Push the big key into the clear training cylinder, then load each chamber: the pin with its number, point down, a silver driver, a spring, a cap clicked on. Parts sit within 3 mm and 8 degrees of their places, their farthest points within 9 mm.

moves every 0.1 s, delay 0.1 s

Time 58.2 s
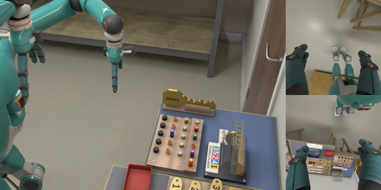C540 R424651447500600501501499600126t500425646i512574647m488574647e377629400 L472725539500600501498501400126t500575645i512426647m488426647e433675603

hold
L500494500
L500484500
L500470502
L500458504
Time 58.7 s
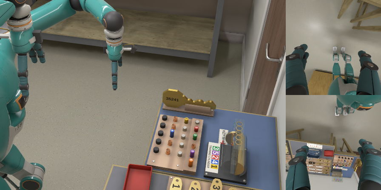C540 R424651447500600501501499600126t500425646i512574647m488574647e377629400 L472719539500600501498501400126t500575645i512426647m488426647e432672603

L500452508
L500451513e490473499
L500458519e486474504
L500467525e483477508
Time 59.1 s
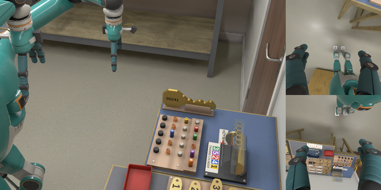C540 R424651447500600501501499600126t500425646i512574647m488574647e377629400 L472699545500600500499500400126t500575645i512426647m488426647e429662603

L500480525e485486510
L500490521e489493509
L500498513
hold
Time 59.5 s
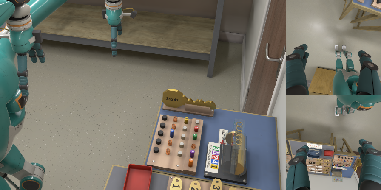C540 R424651448500600501501499600126t500425646i512574647m488574647e377629400 L472693554500600501499501400126t500575645i512426647m488426647e424658606

hold
hold
hold
hold
B503502499
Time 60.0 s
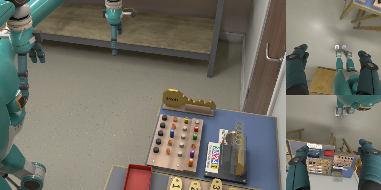C540 R424651447500600501501499600126t500425646i512574647m488574647e377629400 L472693554500600501498501400126t500575645i512426647m488426647e424659606

B508506497
B513511496
B518515494
L502501502 B522519492
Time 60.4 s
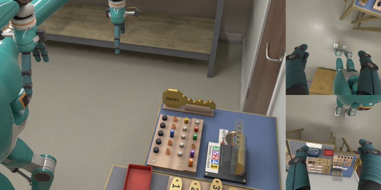C540 R428651450500600501503499600126t500425646i512574647m488574647e381629404 L477693556500600501497501400126t500575645i512426647m488426647e430659610

B527523491
B531526490
B535529488
B538531487
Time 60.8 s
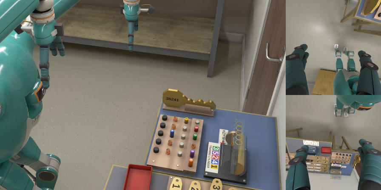C540 R439651459500600501506499600126t500425646i512574647m488574647e391629413 L492693563500600501494501400126t500575645i512426647m488426647e446659617

B541533486
B543535485
B544537484
B545538484
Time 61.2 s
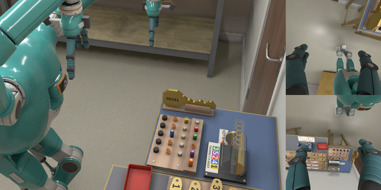C540 R456651469500600501510499599126t500425646i512574647m488574647e406629426 L513693571500600501490501401126t500575645i512426647m488426647e470659627

B546538485
B546538485
B546537484
B545536484
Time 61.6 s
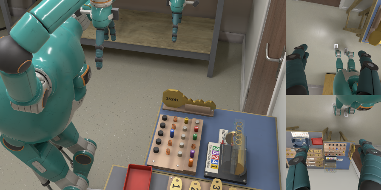C540 R475651480500600501515499599126t500425646i512574647m488574647e423629439 L537693579500600501485501401126t500575645i512426647m488426647e496659637

B543535485
B540533487
B537531488
B534528488
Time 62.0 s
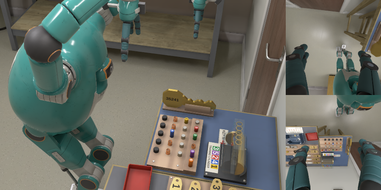C540 R492651489500600501519499598126t500425646i512574647m488574647e438629450 L558693585500600501481501402126t500575645i512426647m488426647e520659645

B530525489
B526521491
B521518493
B516514494
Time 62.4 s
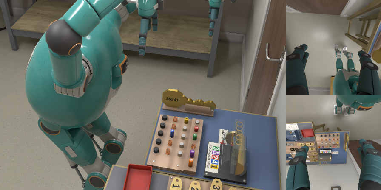C540 R504651494500600501522499598126t500425646i512574647m488574647e448629457 L572693588500600501478501402126t500575645i512426647m488426647e535659650

B512510496
B507505498
hold
hold
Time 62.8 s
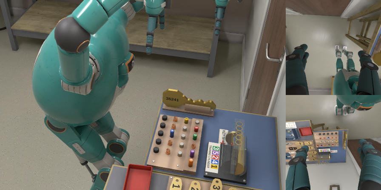C540 R507651496500600501522499597126t500425646i512574647m488574647e451629459 L576693589500600501478501403126t500575645i512426647m488426647e540659651

hold
hold
hold
hold
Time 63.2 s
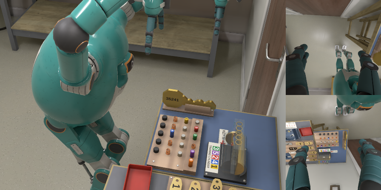C540 R506651495500600501522499597126t500425646i512574647m488574647e451629459 L576693589500600501478501403126t500575645i512426647m488426647e540659651

hold
hold
hold
R501501502501499500500
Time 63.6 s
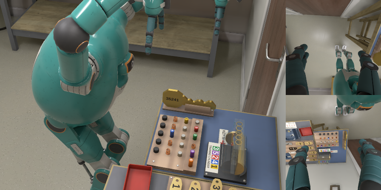C540 R506651495500600501522499597126t500425646i512574647m488574647e451629459 L576693589500600501478501403126t500575645i512426647m488426647e540659651

R501502503502497500500
R500502505504495500500
R500503507506494500500e497501498
R501504510507492499500e496500498
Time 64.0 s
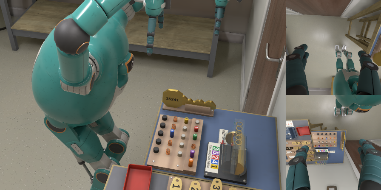C540 R507652498500600506516494598126t500425646i512574647m488574647e451629458 L576693589500600501478501403126t500575645i512426647m488426647e540659651

R500504512508491499500e497501497
R501504514509489499500e497502496
R501504515511488498500e497503496
R501503518513487497500e496504495
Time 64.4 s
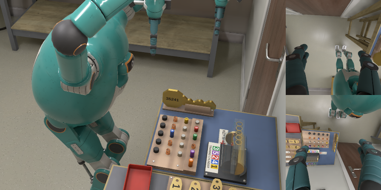C540 R507654504500598520500480598126t500425646i512574647m488574647e450630457 L576693589500600501478501403126t500575645i512426647m488426647e540658651

R500502520515487496500e496504494
R500501522516486495500e495504493
R500500523517485494500e495504493
R501497524519485493500e496505493
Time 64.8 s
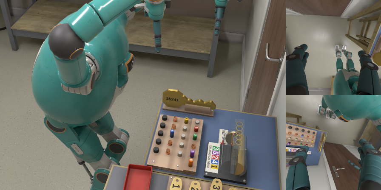C540 R507654515501589545475457587126t500425646i512574647m488574647e448631454 L576693589500600501478501403126t500575645i512426647m488426647e540659651

R502494524521486492500e495505492
R502492524522488491500e495506491
R503489524523489489500e495506491
R505486524523490487500e495507492
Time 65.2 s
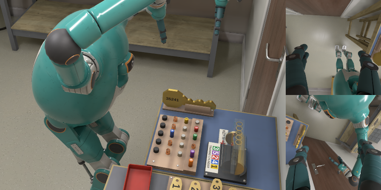C540 R509650525502573568456439566126t500425646i512574647m488574647e446634451 L576693589500600501478501403126t500575645i512426647m488426647e540658651

R508482522524493486500e495507492
R510480519524495485500e495508491
R513478515524498483500e495508491
R517478510523502483500e495508491
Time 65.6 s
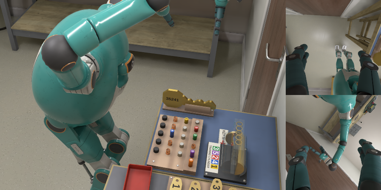C540 R513641533510544589437434540126t500425646i512574647m488574647e444637447 L576693589500600501478501403126t500575645i512426647m488426647e540659651

R521478506522506483500e495507491
R524480501520509482500e495507492
R528484496517513483500e496507493
R531488491514516484500e496507494
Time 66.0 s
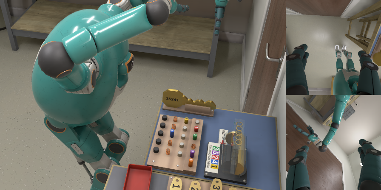C540 R524632534529512595425442531126t500425646i512574647m488574647e442639444 L576693589500600501478501403126t500575645i512426647m488426647e540659651

R534493486510519486500e496505494
R536500481506523488500e496505495
R537507475502526491500e495505495
R536516469499528495500e494506495
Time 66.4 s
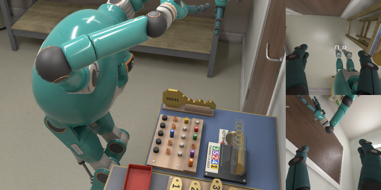C540 R540631525559496581428451550126t500425646i512574647m488574647e440642442 L576693589500600501478501403126t500575645i512426647m488426647e540659651

R532520464496529499500e493505495
R527523459496528505500e492506495
R519522454499527510500e491508494
R512517451505527514500e489510493
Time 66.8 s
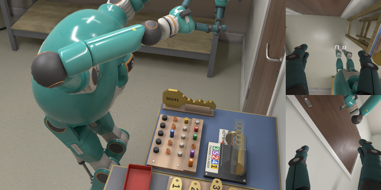C540 R552640507586503551457450575126t500425646i512574647m488574647e437644440 L576693589500600501478501403126t500575645i512426647m488426647e540659651

R503509450513526517500
R496499451522524516500
R490493456528522515500
R488492461531520514500
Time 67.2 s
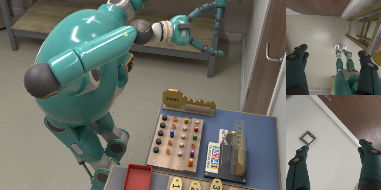C540 R551642486597515521497424565126t500425646i512574647m488574647e432651435 L576693589500600501478501403126t500575645i512426647m488426647e540659651

R485493467533518513500
R483496472533517512500e497514491
R482499477532516513500e501513492
R481503482531515514500e503512493
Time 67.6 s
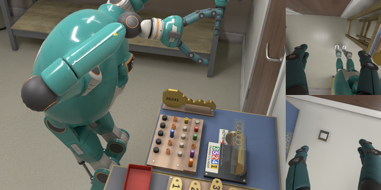C540 R543641473596526507524405519126t500425646i512574647m488574647e431658431 L576693589500600501478501403126t500575645i512426647m488426647e540658651

R479507487530514514500e505512493
R477507491528513514500e507511493
R476509495526512515500e510509493
R476511498524511516500e512508494
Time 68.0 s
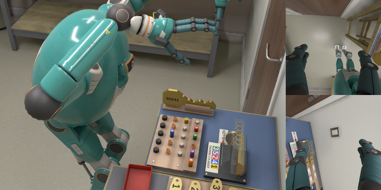C540 R534645469590544504543414472126t500425646i512574647m488574647e434662428 L576693589500600501478501403126t500575645i512426647m488426647e540659651

R475510501521511516500e514506495
R476512503518510516500e517505495
R478512506514507517500e520504497
R482516510508502518500e525501497
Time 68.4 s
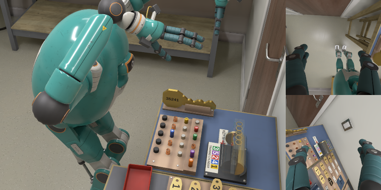C540 R523650471578562507555437445126t500425646i512574647m488574647e440664426 L576693589500600501478501403126t500575645i512426647m488426647e540659651

R490521517501495519500e534498499
R503526523493485519500e541496501
R514530528486475516500e546494505
R520532531483469513500e544494507
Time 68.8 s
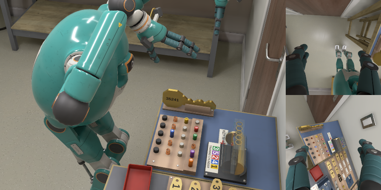C540 R523661480557581515579451463126t500425646i512574647m488574647e456663427 L576693589500600501478501403126t500575645i512426647m488426647e540658651

R521532532484467510500e540495509
R519531531485468508500e537495511
R516531530486469507500e533495512
R514530528488470506500e530495513
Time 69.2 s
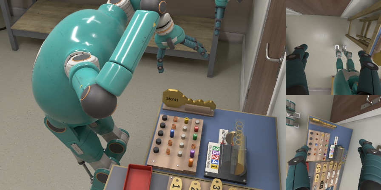C540 R531675494537591517591461515126t500425646i512574647m488574647e473660431 L576693589500600501478501403126t500575645i512426647m488426647e540659651

R511529526489471505500e527496513
R508528524490472505500e524496513
R506528522491474505500e523496514
R505525520491476504500e522497514
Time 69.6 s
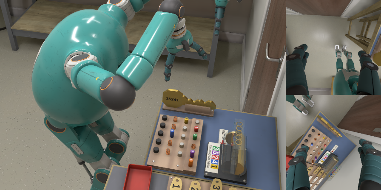C540 R534687504522596515578473556126t500425646i512574647m488574647e484659437 L576693589500600501478501403126t500575645i512426647m488426647e540659651

R503524518492477504500e520497514
R502524517493478505500e518496514
R501521515494480504500e516496514
R500520513494482504500e514497512
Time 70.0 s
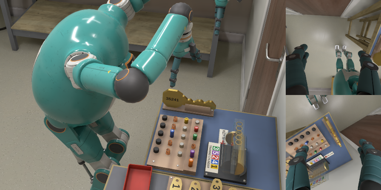C540 R535697511512599510557485581126t500425646i512574647m488574647e492657443 L576693589500600501478501403126t500575645i512426647m488426647e540658651

R499520511494483504500e513497512
R499516509495485503500e511497511
R499515507496487503500e509498509
R499514506497488503500e508498509
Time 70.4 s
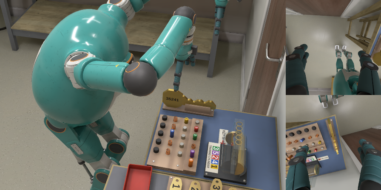C540 R535705515504600504538494593126t500425646i512574647m488574647e497656448 L576693589500600501478501403126t500575645i512426647m488426647e540659651

R499511506497490503500e508498509
R499509504497492502500e507499508
R499507503498494501500e504499505
R499505502499495501500e502499503
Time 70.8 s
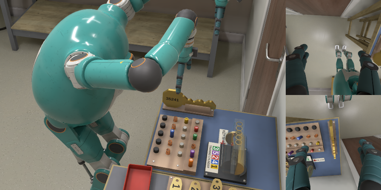C540 R534709517501600501526499597126t500425646i512574647m488574647e500655451 L576693589500600501478501403126t500575645i512426647m488426647e540659651

R499503501
R500501501500499500500
hold
hold
hold
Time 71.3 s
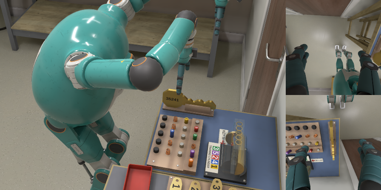C540 R534710518500600500523500597126t500425646i512574647m488574647e500655451 L576693589500600501478501403126t500575645i512426647m488426647e540659651

R500507499t500508500i500492500m500492500
R500514499t500512500i500488500m500488500
R499518499t500511500i500489500m500489500
R499517499t500509499i500490499m500490499
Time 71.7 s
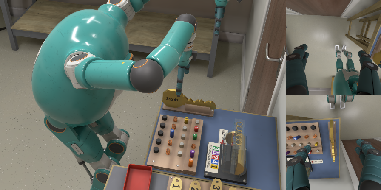C540 R534716517500600500523500597109t500436646i512562647m488562647e501657451 L576693589500600501478501403126t500575645i512426647m488426647e540659651

R499517499500500501500t500507500i500489500m500489500
R500517499t500506500i500489500m500489500
R500518499t500506500i500488500m500488500
R500518499t500507500i500489500m500489500
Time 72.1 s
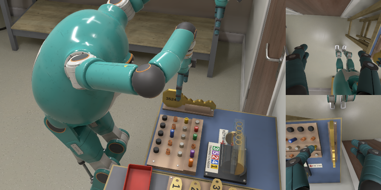C540 R534722517499600500523500597091t500443646i512551647m488551647e502661450 L576693589500600501478501403126t500575645i512426647m488426647e540659651

R500518499t500507500i500489500m500489500e502505499
R500517500t500508500i500488500m500488500
R499516500t500508500i500488500m500488500
R499515500t500509500i500488500m500488500
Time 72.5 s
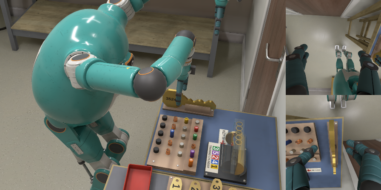C540 R534730517499600500523500597069t500452646i512538647m488538647e503664449 L576693589500600501478501403126t500575645i512426647m488426647e540658651

R500508499t500509500i500488500m500488500
Rt500509500i500488500m500488500
Rt500511500i500487500m500487500
Rt500505500i500494500m500494500
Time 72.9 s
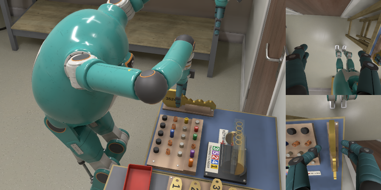C540 R534732516499600500523500597041t500464646i512522647m488522647e503665449 L576693589500600501478501403126t500575645i512426647m488426647e540658651

Rt500505500i500494500m500494500
Rt500506500i500494500m500494500
hold
Rt500506500i500494500m500494500
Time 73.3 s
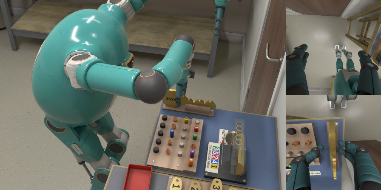C540 R534732516499600500523500597031t500469646i512517647m488517647e503665449 L576693589500600501478501403126t500575645i512426647m488426647e540658651

Rt500506500i500494500m500494500
Rt500506500i500494500m500494500
Rt500506500i500494500m500494500
Rt500506499i500494499m500494499
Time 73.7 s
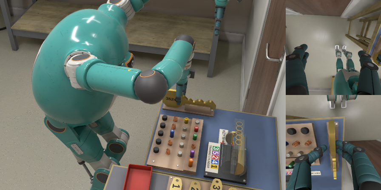C540 R534732516500600500523500597018t500476646i512511647m488511647e503665449 L576693589500600501478501403126t500575645i512426647m488426647e540658651

Rt500506499i500498499m500499499
R500500500t500506500i500499499
Rt500505500
Rt500504500
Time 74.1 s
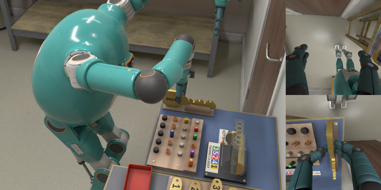C540 R534732517499600500523500597010t500483645i512510647m488511647e503665449 L576693589500600501478501403126t500575645i512426647m488426647e540658651

Rt500505500
Rt500505500
Rt500505500
Rt500506498i500494498m500495498
Rt500517491i500484493m500485493
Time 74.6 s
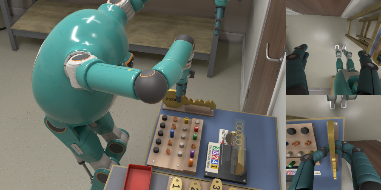C540 R534732516499600500523500597007t500487646i512511647m488511647e503665449 L576693589500600501478501403126t500575645i512426647m488426647e540658651

Rt500527483i500475487m500476488
Rt500529481i500474486m500475487
Rt500529482i500474486m500475487
hold
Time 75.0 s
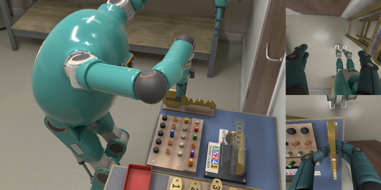C540 R534732517499600500523500597003t500489645i512509646m488509646e504665449 L576693589500600501478501403126t500575645i512426647m488426647e540658651

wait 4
R500498499
hold
R500499500
hold
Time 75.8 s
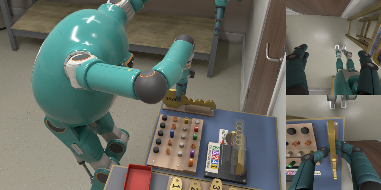C540 R534732516499600500523500597003t500489645i512509646m488509646e503665449 L576693589500600501478501403126t500575645i512426647m488426647e540658651

R500498500
R501490499
R502481499
R504475499499502500500
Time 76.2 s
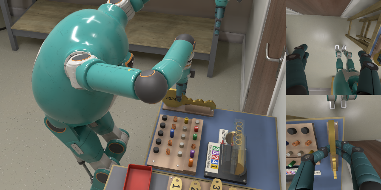C540 R534729516499600500523500597003t500489645i512509646m488509646e503663449 L576693589500600501478501403126t500575645i512426647m488426647e540658651

R508472498499504500500
R511474497500509499500
R514478497500515499500e497488504
R517483496500519499500e500491506
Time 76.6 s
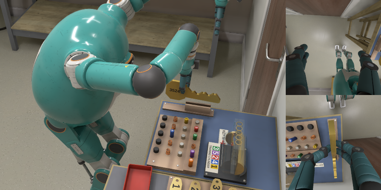C540 R538718515500600500533500595003t500489645i512509646m488509646e502659451 L576693589500600501478501403126t500575645i512426647m488426647e540658651

R519486495500519500500e501493506
R521490494500519500500e503496506
R522492494500519499500e503496506
R522495494500519499500
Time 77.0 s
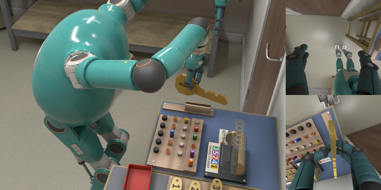C540 R546713513500600500558500581003t500489645i512509646m488509646e503657453 L576693589500600501478501403126t500575645i512426647m488426647e540658651

R523497494500518499500
R523499494499518499500
R523501494499519499500
R523502494500519499500
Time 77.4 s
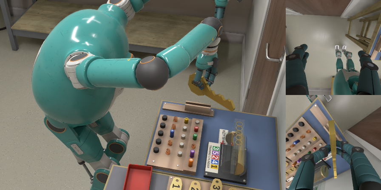C540 R556713510500600499578500563003t500489645i512509646m488509646e506657456 L576693589500600501478501403126t500575645i512426647m488426647e540658651

R523503493500519499500
R523504494500518499500
R522505494500518499500e506500509
R522506494500519499500
